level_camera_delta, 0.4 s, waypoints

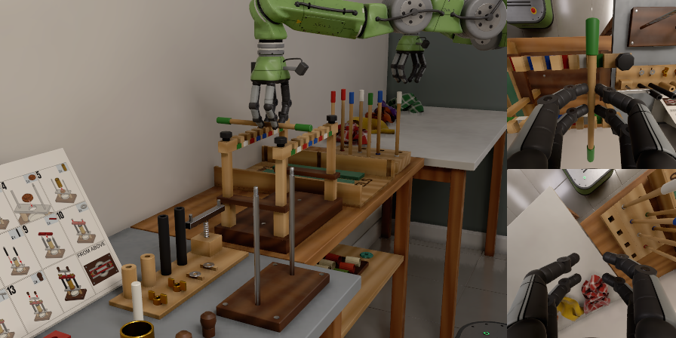R 536 263 2131, -3 100 -2, -90 -4 -44, 33, tips 18 -25 146, 18 25 147, -18 24 146, -18 -25 147. L 35 261 1361, -1 100 -4, -54 -4 -84, 6, tips 19 11 146, 18 -12 146, -18 -11 146, -18 11 146. Base. Camera 1301, 0 26 96, 100 2 0

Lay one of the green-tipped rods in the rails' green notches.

R500500500500500500499t500499500i500500500m500499501r500501500 L494518480504495499494t500488494i500518492m500517492r500483492 B500500500
